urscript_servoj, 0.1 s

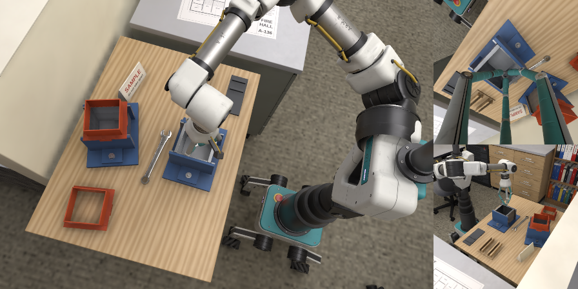R joints 121 20 -109 99 -77 80 -123, 503 15 163, 11 -8 -99, 95 32 8, 13, tips 0 -13 199, 11 6 199, -11 7 199. Torso joints 259. Base. Camera 421 319 987, 2 -37 -93, -95 -31 10
servoj([2.1051, 0.3404, -1.8937, 1.7237, -1.3381, 1.3986, -2.1552])
rq_move(236)
set_thumb([0.000, -0.013, 0.199])
set_index([0.011, 0.006, 0.199])
set_middle([-0.011, 0.007, 0.199])
set_torso([0.259])
set_base([0.000, 0.000, 0.0000])

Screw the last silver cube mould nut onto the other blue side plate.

servoj([2.0413, 0.1161, -1.8861, 1.4921, -1.2785, 1.5025, -2.3198])
rq_move(255)
set_thumb([0.000, -0.007, 0.197])
set_index([0.002, 0.001, 0.196])
set_middle([-0.003, 0.002, 0.196])
set_base([0.000, 0.000, -0.0001])
